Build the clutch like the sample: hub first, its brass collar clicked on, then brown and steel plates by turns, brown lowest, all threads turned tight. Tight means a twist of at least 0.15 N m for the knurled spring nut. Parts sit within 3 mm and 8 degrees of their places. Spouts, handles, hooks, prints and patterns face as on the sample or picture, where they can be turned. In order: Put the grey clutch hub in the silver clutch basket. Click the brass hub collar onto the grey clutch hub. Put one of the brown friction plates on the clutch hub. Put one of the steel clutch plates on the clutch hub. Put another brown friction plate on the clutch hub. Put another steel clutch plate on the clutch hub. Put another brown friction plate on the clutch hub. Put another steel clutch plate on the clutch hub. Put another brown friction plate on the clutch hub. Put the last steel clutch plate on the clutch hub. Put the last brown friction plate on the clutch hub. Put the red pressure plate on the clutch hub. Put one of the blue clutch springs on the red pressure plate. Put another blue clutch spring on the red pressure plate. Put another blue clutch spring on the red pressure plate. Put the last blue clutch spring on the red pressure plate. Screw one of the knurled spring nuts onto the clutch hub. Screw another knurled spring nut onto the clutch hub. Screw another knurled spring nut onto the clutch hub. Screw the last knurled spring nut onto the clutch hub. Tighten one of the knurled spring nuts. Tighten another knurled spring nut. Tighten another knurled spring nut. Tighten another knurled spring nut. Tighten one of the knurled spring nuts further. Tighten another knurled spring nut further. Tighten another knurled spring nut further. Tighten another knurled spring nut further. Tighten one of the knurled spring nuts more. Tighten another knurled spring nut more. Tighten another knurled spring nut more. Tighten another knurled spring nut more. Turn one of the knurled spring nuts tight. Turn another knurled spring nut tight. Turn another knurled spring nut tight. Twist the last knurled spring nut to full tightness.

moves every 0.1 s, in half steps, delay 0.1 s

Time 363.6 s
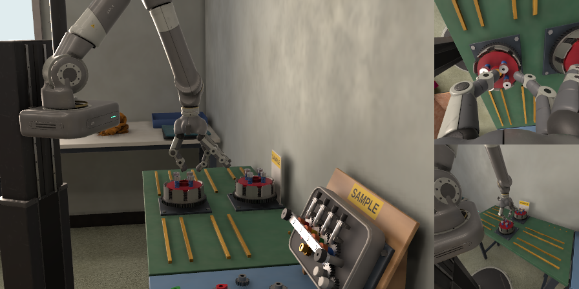C513 R477613676500600500600500503029t500473676i530623659m500525678r470625657e435454673

R499500508500386500500
R499500506500388500500
R500500506500388500500
R498500504500386500500
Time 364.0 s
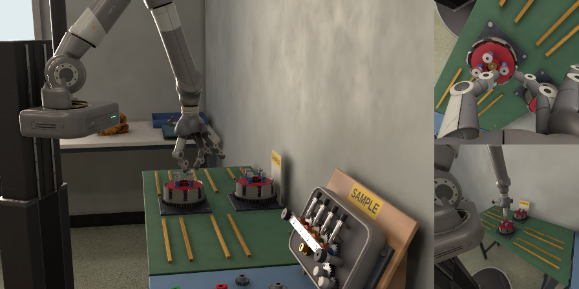C513 R477613678500600500569500573029t500473676i530623658m500525678r470625657e438454666

R498500502500386500500e509502469
R498500500500386500500
R500504500500388500500
R500512498500388500500
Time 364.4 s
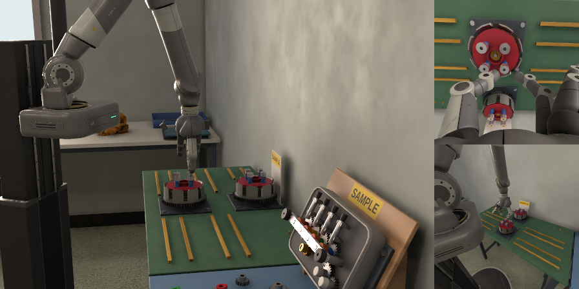C513 R476613679500600500476500597029t500473676i530623658m500525678r470625657e440454658

R500518498500402500500
R500520500500424500500
R500516500500454500500
R500506500500484500500
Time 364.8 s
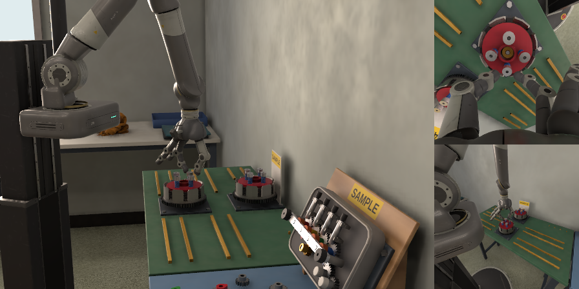C513 R476617678500600500416500554029t500473676i530623658m500525678r470625657e445458652

hold
hold
Rt500502500m500497500
R498500500500502500500t500510500m500495500
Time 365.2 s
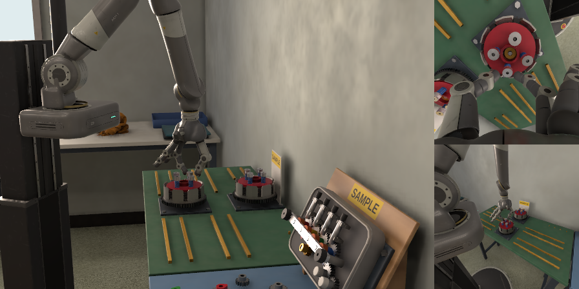C513 R476618678500600500412500548029t500473676i530623658m500525678r470625657e446458651

Rt500506500m500495500
R500500500500508500500t500505500m500495500
R500500500500532500500t500499500m500495500
R500500500500558500500t500501500m500498500
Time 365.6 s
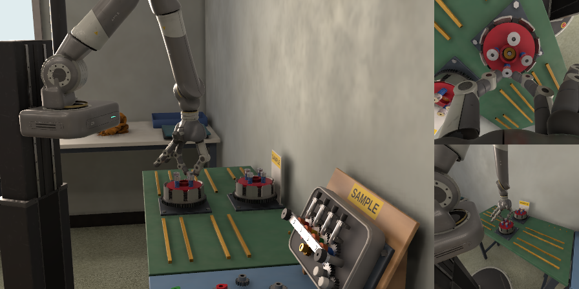C513 R476618678500600500414500551018t500479676i530623658m500520678r470625657e445458652

R500500500500584500500t500507498i500499500m500489496r500498502
R500500500500602500500t500515494i500496503m500481491r500494505e487494539
R498500500500610500500t500518492i500493506m500476488r500492506
R496498502500610500500i500494505r500492506
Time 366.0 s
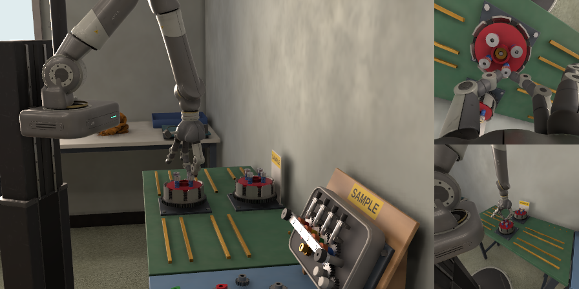C513 R477618678500600500458500591012t500480676i530619662m500515677r470623659e444458658

R494498502500610502500t500519492i500495504m500479490r500492506
R494498504502610502500i500495503m500480491r500492505
R495498508502610500500i500496503r500492505
R495498510500610500500i500498501r500492505
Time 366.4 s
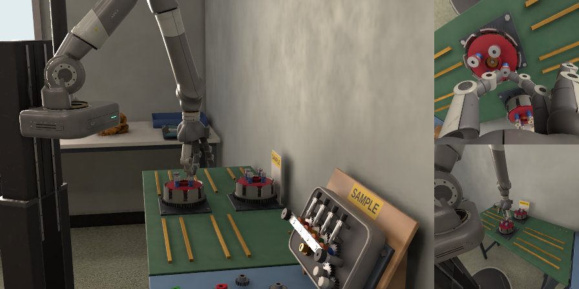C513 R477618677500600500542500591010t500479676i530610669m500513676r470612667e442457665

R495498514500610500500m500479489r500492505
R498498518502610500500r500492505
R500498520502610500500t500520492r500491504e484502548
R502498522502610500500
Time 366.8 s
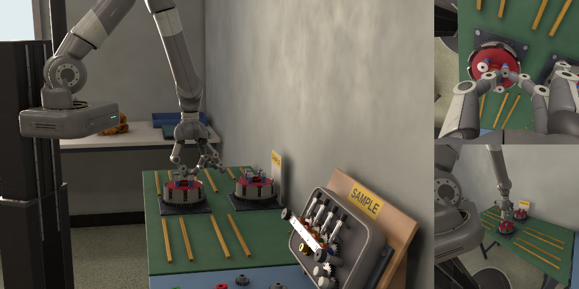C513 R476618676500600500596500528011t500479676i530604673m500513676r470602673e439457672

R504498524500610498500r500495502
R506498524500610498500
R510498521502610498500
R514498521502610498500
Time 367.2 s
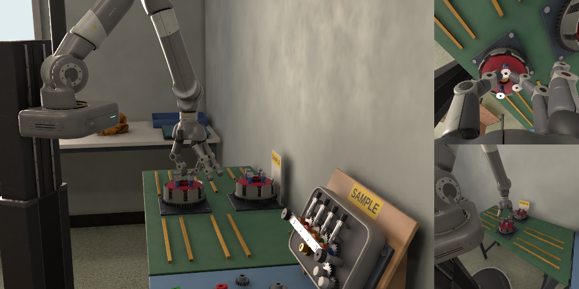C513 R475618676499600499584500445011t500480676i530603673m500515677r470595676e436459683

R516498519502610498500
R517498517500610496500
R519500512500610496500
R521500510502610498500
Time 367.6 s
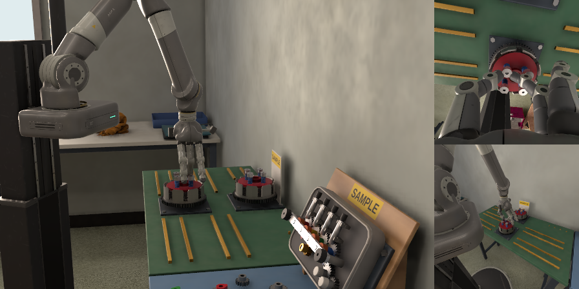C513 R474618677499600499514500401011t500482675i530603673m500516677r470595676e432461693

R520498504502610498500
R518498503500610498500e477530558
R516500501500610498500
R514500499500610498500
